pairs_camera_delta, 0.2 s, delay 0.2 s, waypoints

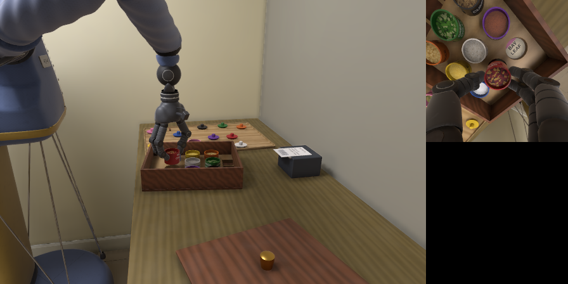R -143 32 1054, -1 94 34, -73 23 -65, 45, tips 0 -34 176, 15 33 178, -15 33 178. Base. Camera 475, 1 -94 -34

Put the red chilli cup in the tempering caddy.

position x=-1 y=+13 z=+5 rotation rx=+0.1 ry=+0.1 rz=-0.1 grip=-15 thumb thumb_x=+0 thumb_y=+14 thumb_z=-4 index index_x=+0 index_y=-10 index_z=-2 middle middle_x=+0 middle_y=-11 middle_z=-3 | base forward=+0 left=+0 turn_left=+0.0
